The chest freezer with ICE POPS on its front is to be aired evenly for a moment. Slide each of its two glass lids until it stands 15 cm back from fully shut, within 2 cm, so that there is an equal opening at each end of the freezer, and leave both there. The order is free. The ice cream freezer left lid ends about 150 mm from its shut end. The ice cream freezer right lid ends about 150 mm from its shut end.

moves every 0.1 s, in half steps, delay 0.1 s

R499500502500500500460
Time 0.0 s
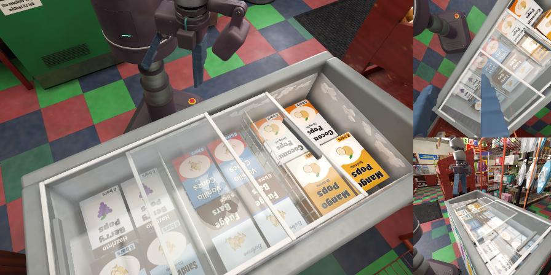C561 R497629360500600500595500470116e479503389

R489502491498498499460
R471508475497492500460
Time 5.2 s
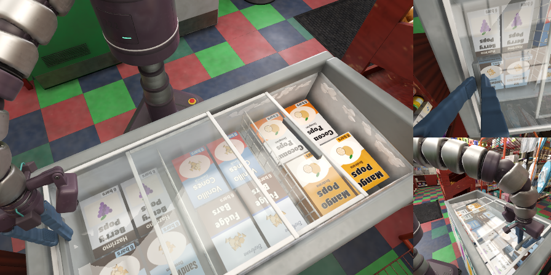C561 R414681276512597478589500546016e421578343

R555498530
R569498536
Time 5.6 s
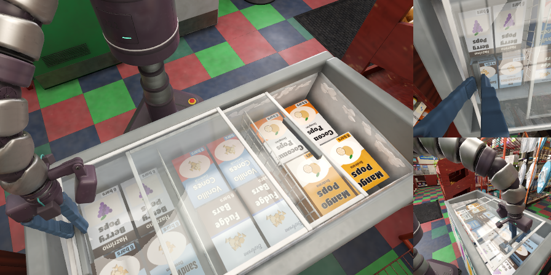C561 R425682281512596476589500546016e427570345

R573498539
R564498535
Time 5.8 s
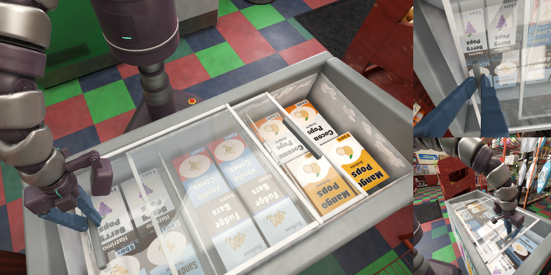C561 R433682285512596476589501546016e431565346

R553498529
R538498522
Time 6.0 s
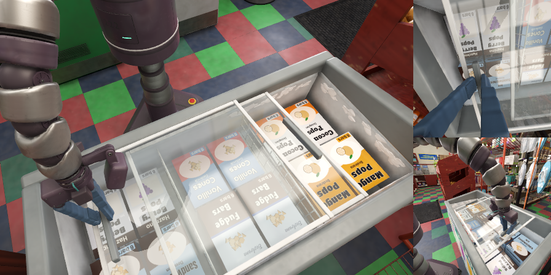C561 R440682289512597477589500546016e435563347

R528498517
R514498508
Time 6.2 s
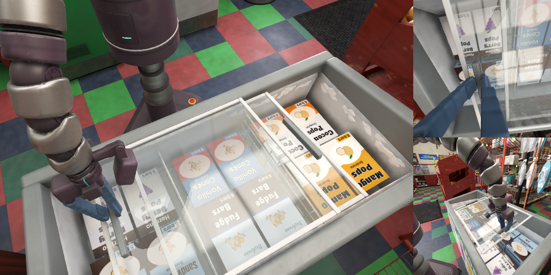C561 R444682291512597477589500546016e437561348

hold
hold
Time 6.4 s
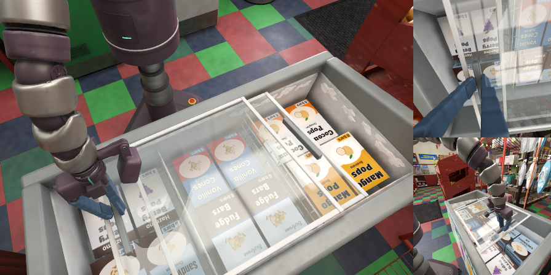C561 R446681292512597477589500546016e438561348

hold
R502498501500500500524
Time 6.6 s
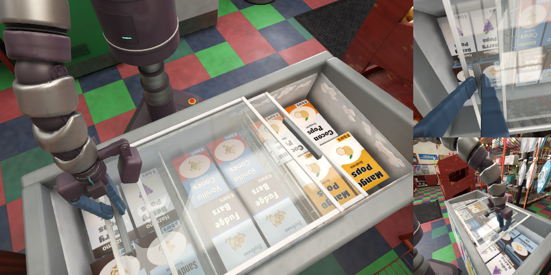C561 R446681292512597478589500546016e438561348

hold
hold
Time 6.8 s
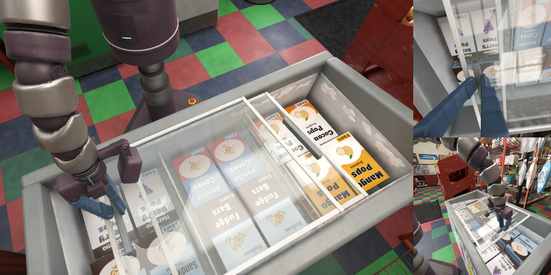C561 R446681292512597478589500546016e438561348

hold
hold
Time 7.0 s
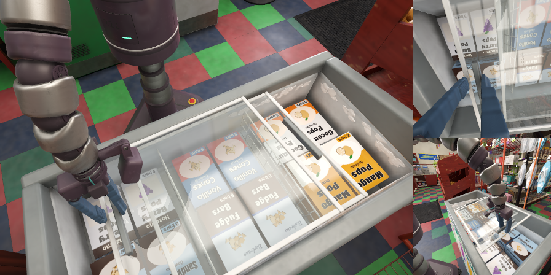C561 R446681292512597478589500546040e438561348

hold
R498482506502500501500
R499454512503500502500
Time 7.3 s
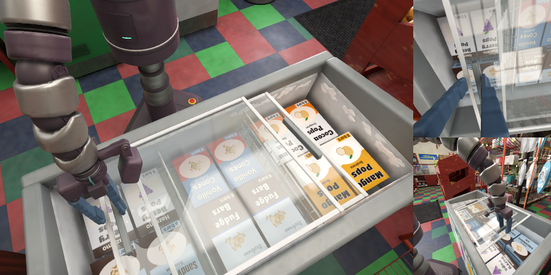C561 R446681292512597478589500546040e438561348

R510430520505500504500
R529422535508500503500
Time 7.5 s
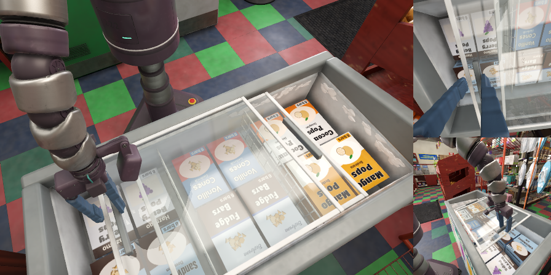C561 R446677293511597478589500546040e438556349

R552434543509500502500
R578468553510500503500
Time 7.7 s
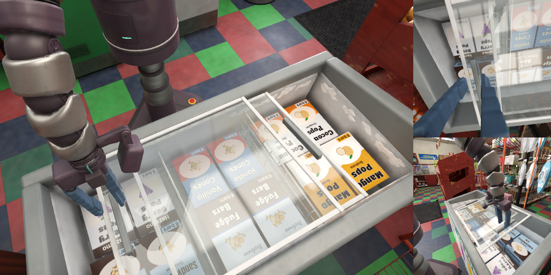C561 R449668296509597480589501546040e439548351

R592492557510500503500
R597500558510498503500
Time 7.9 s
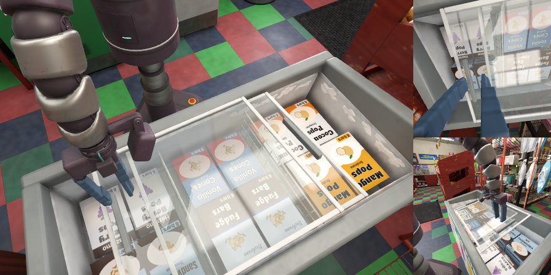C561 R457664301508598482589501546040e445542353

R597502558509498502500
R600502558507500501500
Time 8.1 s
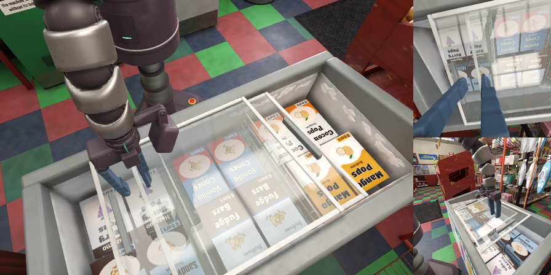C561 R467664307506599485589501546040e454540355

R601500559507500501500
R601500556
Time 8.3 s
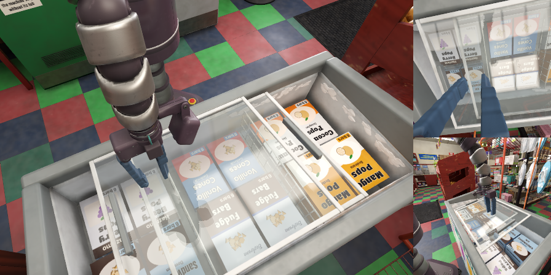C561 R478664313505599487589501546040e464539357

R601500556
R600500558504500498500
